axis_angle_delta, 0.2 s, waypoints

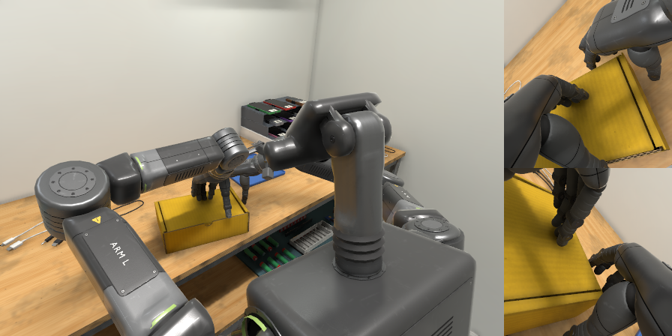R 601 -79 873, 21 21 -96, 68 67 29, 89, tips 15 -6 125, 22 100 126, 5 97 125, -12 68 115, -26 78 111. L 526 -5 909, -8 -1 -100, -100 -3 8, 96, tips 15 11 123, 21 -101 126, 4 -106 125, -12 -106 122, -28 -103 103. Base. Camera -92 293 1384, 74 -48 -47, -54 -84 3

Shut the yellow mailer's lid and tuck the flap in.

right position: 0.0 0.0 0.0; rotation: -0.93 -0.25 0.25 0.3; gripper: 9.6; thumb: 0.1 -0.6 -0.1; index: 0.1 0.5 -0.1; middle: 0.2 0.8 0.0; ring: 0.2 -2.9 -4.5; little: 0.5 -4.1 -4.5
left position: -0.1 0.0 -0.4; rotation: 0.04 0.99 -0.11 0.9; gripper: 9.6; thumb: 0.0 0.0 0.0; index: 0.0 -0.5 -0.2; middle: -0.1 0.5 0.1; ring: 0.0 0.0 0.0; little: 0.0 0.0 0.1
base: 0.0 -0.1 0.0
